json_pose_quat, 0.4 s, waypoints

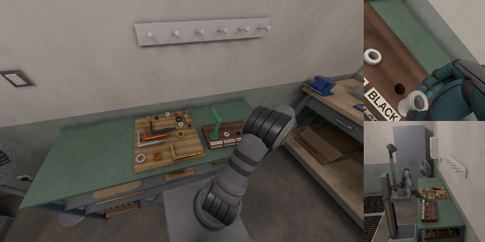R 342 -365 122, -1 1 -100, 100 0 -1, 25, tips 12 20 104, 17 58 105, 4 57 105. Base. Camera 16 137 688, 66 -18 -73, -26 -97 0
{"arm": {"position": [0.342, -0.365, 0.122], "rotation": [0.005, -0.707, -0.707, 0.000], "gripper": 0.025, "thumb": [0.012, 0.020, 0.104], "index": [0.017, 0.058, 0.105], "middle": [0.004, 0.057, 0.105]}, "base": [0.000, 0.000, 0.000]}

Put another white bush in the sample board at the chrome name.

{"arm": {"position": [0.372, -0.513, 0.108], "rotation": [-0.002, -0.846, -0.534, 0.001], "gripper": 0.010, "thumb": [0.013, 0.035, 0.100], "index": [0.017, 0.048, 0.102], "middle": [0.003, 0.051, 0.103]}}
